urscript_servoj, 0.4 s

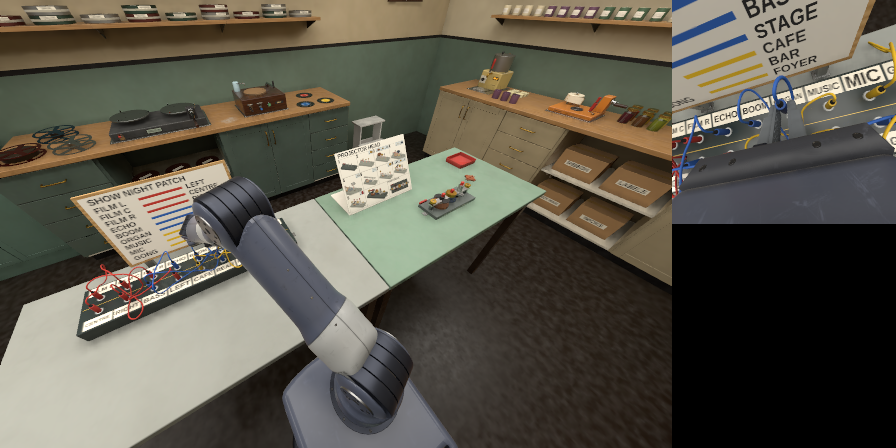R joints -23 56 65 -36 25 51, 718 216 143, 64 0 -77, 0 -100 0, 13. Torso joints 584. Base. Head -31 45. Camera 11 112 762, 60 -37 -71, -52 -85 0
servoj([-0.3956, 0.9790, 1.1413, -0.6215, 0.4365, 0.8909])
rq_move(226)
set_torso([0.584])
set_base([0.000, 0.000, 0.0000])
set_head([-0.5486, 0.7874])

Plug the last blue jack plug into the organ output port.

servoj([-0.3964, 1.0419, 1.1450, -0.7166, 0.3847, 0.9928])
rq_move(255)
set_base([0.000, 0.000, 0.0003])
